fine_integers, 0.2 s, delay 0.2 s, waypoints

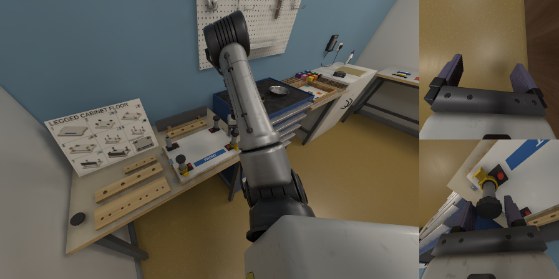R 78 -679 981, 0 -1 -100, 99 12 -1, 56. L 75 360 392, -31 44 -84, 93 31 -19, 94. Base. Head -85 44. Camera 167 -82 1490, 6 -72 -69, -100 -9 0
7769,-67910,98065,20880,23468,-112,5558,7487,35972,39190,-15697,-20628,-2203,9400,0,0,0,-14823,7678

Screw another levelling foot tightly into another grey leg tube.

7748,-67969,98035,15325,27333,-11,5558,7425,36008,39189,-15582,-20707,-2246,9400,16,21,-2,-14803,7690
